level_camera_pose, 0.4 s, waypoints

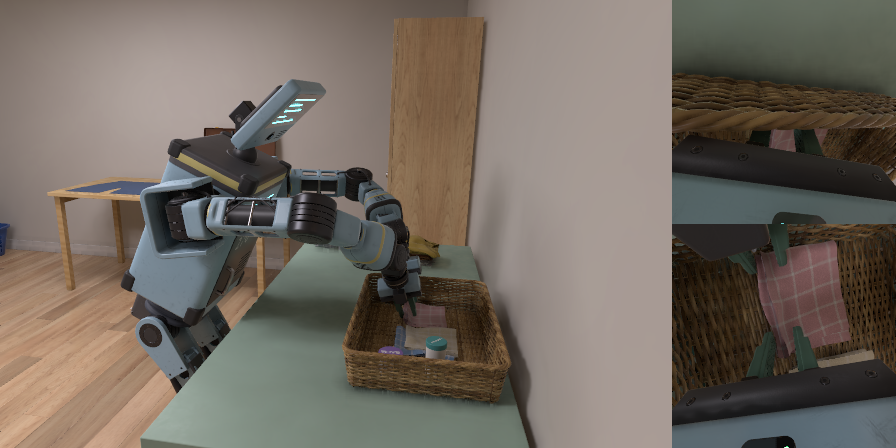R 210 583 1260, 32 89 31, 94 -27 -19, 24. L 227 583 1355, 26 96 -12, 94 -28 -19, 26. Base. Camera 622, 0 25 97, 100 -1 0
R553646565532589531594473481024 L557646589526596488594472481026 B500500500

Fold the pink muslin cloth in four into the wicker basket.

R550645565527591532596478481026 L554645589520597490595478480026 B499500500
